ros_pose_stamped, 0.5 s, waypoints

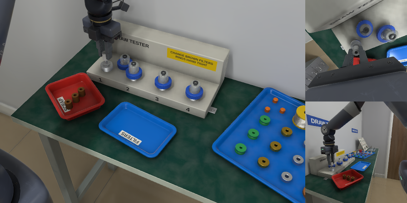R 608 110 94, 0 0 -100, -2 -100 0, 19. Base. Camera -19 -460 722, 60 37 -71, 53 -85 0
pose: {position: {x: 0.6078, y: 0.1097, z: 0.0936}, orientation: {x: -1.000, y: 0.012, z: -0.002, w: 0.000}}
gripper: {position: 0.0192}
base: {forward: 0.0000, left: 0.0000, turn_left: 0.000}

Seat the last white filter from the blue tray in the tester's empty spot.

pose: {position: {x: 0.6074, y: 0.1094, z: 0.0744}, orientation: {x: -1.000, y: 0.012, z: -0.002, w: 0.000}}
gripper: {position: 0.0154}
base: {forward: -0.0009, left: 0.0005, turn_left: 0.000}
